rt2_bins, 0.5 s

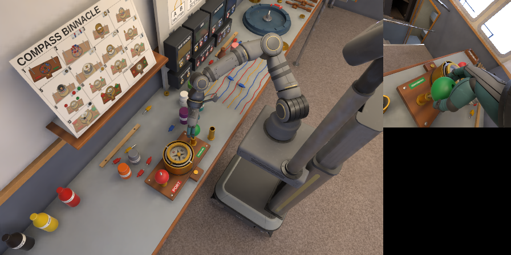R 369 252 138, -1 0 -100, -27 96 0, 46, tips 13 9 104, 21 68 105, 6 68 105. Base. Camera 66 742 1069, 29 -45 -85, -83 -56 1

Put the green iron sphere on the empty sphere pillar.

0 128 128 104 128 128 128 155 128 128 128 128 128 128 128 128 128 128 128 128
